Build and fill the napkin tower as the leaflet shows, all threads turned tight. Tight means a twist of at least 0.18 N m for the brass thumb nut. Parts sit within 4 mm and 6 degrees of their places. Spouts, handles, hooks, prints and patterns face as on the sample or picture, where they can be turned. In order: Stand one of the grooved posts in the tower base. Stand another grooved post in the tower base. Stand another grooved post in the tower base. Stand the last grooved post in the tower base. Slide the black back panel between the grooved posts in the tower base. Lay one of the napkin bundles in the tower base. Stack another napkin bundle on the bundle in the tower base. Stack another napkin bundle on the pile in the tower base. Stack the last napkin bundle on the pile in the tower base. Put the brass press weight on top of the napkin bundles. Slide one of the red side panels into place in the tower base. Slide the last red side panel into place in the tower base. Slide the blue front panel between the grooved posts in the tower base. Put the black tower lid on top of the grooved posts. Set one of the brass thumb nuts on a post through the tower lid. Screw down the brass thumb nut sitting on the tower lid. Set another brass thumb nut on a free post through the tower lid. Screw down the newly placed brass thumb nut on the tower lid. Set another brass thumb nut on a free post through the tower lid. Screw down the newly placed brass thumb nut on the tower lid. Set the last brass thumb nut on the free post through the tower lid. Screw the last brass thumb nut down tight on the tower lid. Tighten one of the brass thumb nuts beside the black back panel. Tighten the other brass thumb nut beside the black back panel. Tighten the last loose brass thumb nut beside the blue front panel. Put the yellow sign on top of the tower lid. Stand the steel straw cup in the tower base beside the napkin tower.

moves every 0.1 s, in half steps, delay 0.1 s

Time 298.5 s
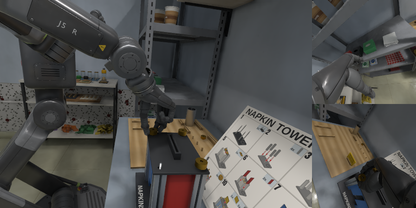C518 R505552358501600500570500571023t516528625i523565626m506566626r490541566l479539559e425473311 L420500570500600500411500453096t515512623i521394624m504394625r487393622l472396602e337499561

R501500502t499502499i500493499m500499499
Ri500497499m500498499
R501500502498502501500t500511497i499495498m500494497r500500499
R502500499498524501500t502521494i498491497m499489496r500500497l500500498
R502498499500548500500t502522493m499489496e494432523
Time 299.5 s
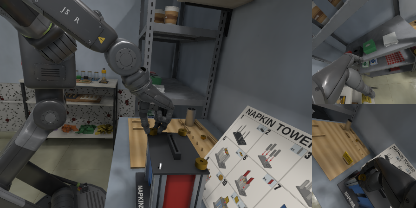C518 R505553358500600500586500550016t516531624i524561625m507564626r490540561l479540555e428459318 L420500569500600500411500453096t515512623i521394624m504394625r487393622l472396602e337499561

R502498499500524500500t502527489r500500497l500500498e523450533
R501498502501522502500l500501498
R501498502501524502500m499484493r499501497l500501498
R500500500501536502500
R500500500500554500500
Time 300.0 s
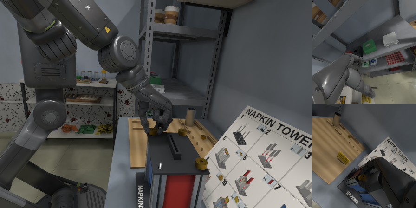C518 R505553359500600500594500533015t515532624i524560625m506564626r490541558l479541552e431454321 L420500570500600500411500454096t515512623i521394624m504394625r487393622l472396602e337499561

R500498500500566500500t503527489r500501499l500501499
R501498502500570500500
R501498502500566500500
R501498502498564501500r500502499
R501498502498558501500
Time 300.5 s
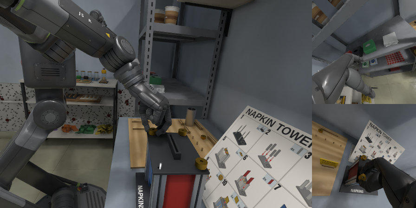C518 R505553359501600500596499473015t515532624i525561625m506564626r490542556l478542551e432473311 L420500569500600500411500454096t515512623i521394624m504394625r487393622l472396602e337499561

R501498502500552500500
R500498500500538500500
hold
hold
hold
